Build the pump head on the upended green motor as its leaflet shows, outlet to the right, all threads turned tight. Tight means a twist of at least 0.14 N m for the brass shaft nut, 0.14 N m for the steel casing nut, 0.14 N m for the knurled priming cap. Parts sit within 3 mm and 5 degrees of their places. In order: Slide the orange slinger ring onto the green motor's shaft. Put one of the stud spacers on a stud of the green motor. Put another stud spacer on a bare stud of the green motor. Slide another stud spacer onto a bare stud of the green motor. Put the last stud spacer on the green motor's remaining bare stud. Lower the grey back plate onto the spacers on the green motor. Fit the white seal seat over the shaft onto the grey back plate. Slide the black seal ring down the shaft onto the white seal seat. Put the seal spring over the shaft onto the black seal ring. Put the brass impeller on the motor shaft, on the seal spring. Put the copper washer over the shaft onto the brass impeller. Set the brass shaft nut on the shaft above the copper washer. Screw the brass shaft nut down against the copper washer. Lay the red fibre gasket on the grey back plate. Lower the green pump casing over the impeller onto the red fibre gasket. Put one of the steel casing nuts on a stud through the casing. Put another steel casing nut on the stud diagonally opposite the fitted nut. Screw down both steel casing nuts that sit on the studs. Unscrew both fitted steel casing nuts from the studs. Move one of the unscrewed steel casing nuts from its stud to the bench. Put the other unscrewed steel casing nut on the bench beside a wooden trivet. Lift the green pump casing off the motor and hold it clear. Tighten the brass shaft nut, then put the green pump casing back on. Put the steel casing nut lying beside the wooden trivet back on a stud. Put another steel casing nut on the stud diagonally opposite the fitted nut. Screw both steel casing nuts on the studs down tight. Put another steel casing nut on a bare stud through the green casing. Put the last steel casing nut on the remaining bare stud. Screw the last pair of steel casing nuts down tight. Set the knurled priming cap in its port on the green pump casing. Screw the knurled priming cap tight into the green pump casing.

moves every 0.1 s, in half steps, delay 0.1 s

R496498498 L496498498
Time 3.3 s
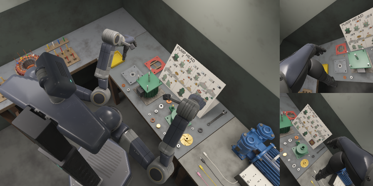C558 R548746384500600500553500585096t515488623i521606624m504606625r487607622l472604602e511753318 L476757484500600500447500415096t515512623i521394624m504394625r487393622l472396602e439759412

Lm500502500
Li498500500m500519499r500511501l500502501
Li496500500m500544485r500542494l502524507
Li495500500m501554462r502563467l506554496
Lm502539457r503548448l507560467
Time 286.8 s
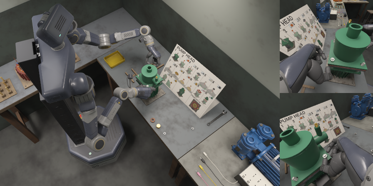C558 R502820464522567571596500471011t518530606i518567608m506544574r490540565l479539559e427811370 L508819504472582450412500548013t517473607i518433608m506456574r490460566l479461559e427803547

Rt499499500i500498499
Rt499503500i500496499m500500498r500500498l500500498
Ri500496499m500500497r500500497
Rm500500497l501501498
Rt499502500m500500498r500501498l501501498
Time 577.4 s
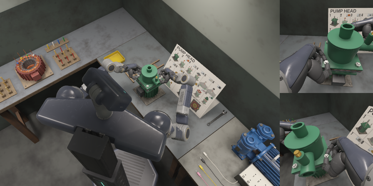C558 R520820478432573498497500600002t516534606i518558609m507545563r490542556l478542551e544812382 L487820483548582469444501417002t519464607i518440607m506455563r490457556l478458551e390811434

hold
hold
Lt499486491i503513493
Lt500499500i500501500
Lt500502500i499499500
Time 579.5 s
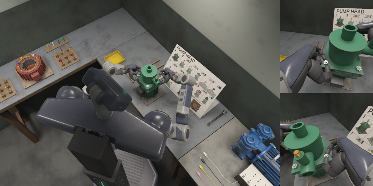C558 R520820478432573498497500600003t516534606i519558609m507545563r489543556l478542551e544813382 L487820483553582476458501409009t518471606i518436607m506457572r490460565l479460558e392814431

Rt507525486 L498502499500468500500
L499502497499468502500t499501500
L499504497499468502500i500499500
L499504497500468500500
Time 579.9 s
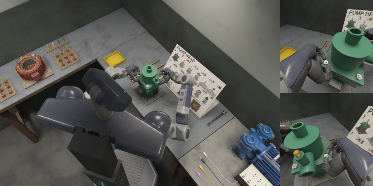C558 R520820478432573498497500600003t517534606i519558609m507545563r489543556l478542551e544813382 L487820483557582490481501402012t517473607i517434608m506457574r490460566l479461559e395817426

L499504497500468500500t500499500
L501502498498474499500
hold
Li500501500
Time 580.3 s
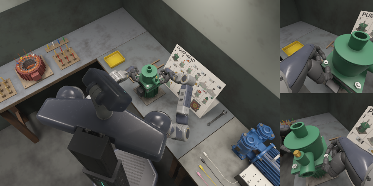C558 R520820478432573498497500600003t517534606i519558609m507545563r489543556l478542551e544813382 L487820483558581501501500400012t518472607i517434608m506457574r490460566l479461559e399819422

hold
Lt500496500i501505500
Li501505500
L498502499t500496500i501505500
Li500505500
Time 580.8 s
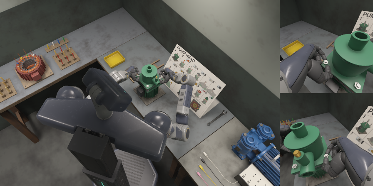C558 R520820478432573498497500600003t517534606i519558609m507545563r489543556l478542551e544813382 L488820483558581501501500400007t518469607i518438608m506457574r490460566l479461559e399819422

Lt499498500i499500500
Lt499498500
Lt500497500
Lt500497500
Rt508525486i506475476 Lt500497500
Lt499502499i500501499
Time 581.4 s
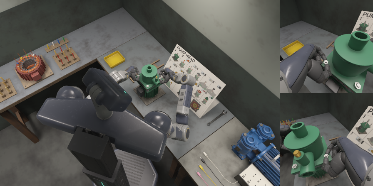C558 R520820478432573498497500600003t517533606i519558609m507545563r489543556l478542551e544813382 L487820483558581501501500400001t518464607i518439608m506457574r490460566l479461559e399819422

Lt501492495i502511495m500500499r500499498l500500499
Lt502482488i504519488m500500497r500500497l500500497
Lt503476483i505523483
Lm500500497r500500497l501500497
Lt503478485i505523485m500500497r500500497
Lt502482489i504519488m500500497r500500497l501499498
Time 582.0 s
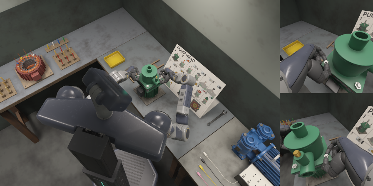C558 R520820478432573498497500600003t517533606i519558609m507545563r489543556l478542551e544813382 L487820483558582501501500400000t518464606i519440608m506457571r491460563l479460556e399819422

L500502500500504500500t502486492i503516491m500500497r500500497l500500498
L500502500500512500500t502486491m500500497l500500498
L500502500500518500500t502483489i504518488m500500497r499500497l500500498
L500502500500522500500t502481487i504520487m500500497l500499498
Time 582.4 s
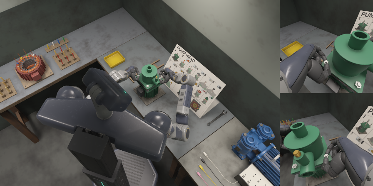C558 R520820478432573498497499600003t517533606i519558609m507545563r489543556l478542551e544813382 L487820484558582499497501400000t518464606i518440608m506457567r491460559l479460554e398819422

L500502500500522500500t502478485i505522485r500499498e483490515
L501500498500520500500t502476482i505523483m500499498l500499499
L501500498500520500500r500498499l500499499
L503500499500522500500m500499499
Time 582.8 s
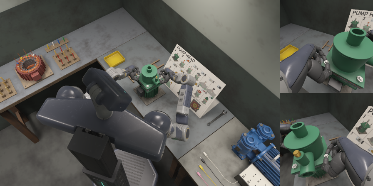C558 R520820478432573498497500600003t517533606i519558609m507545563r489543556l478542551e544813382 L487820484557582490482501402000t520464606i518440607m507456564r490459557l479459552e395817424

L503500499500520500500
L502500496500514500500r499498499
L502500496498512499500
R498506499 L503500497498512499500
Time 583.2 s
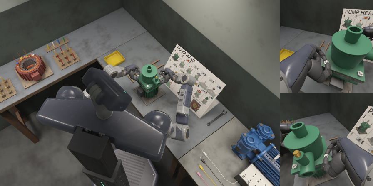C558 R520820478432573498497500600003t517533606i519558609m507545563r489543556l478542551e544813382 L487820484555582484470501405001t521464607i518440607m506455563r490458556l478458551e393816427

L503500497500510500500
L502500496500510500500
L502500496500510500500
hold
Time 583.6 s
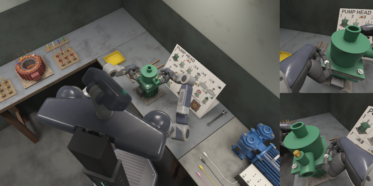C558 R520820478432573498497499600003t517533606i519558609m507545563r489543556l478542551e544813382 L487821484554582480463501407001t521464607i518440607m506455563r489457556l478458551e392815428

L504500495497506501500
hold
L502500494498504499500
hold
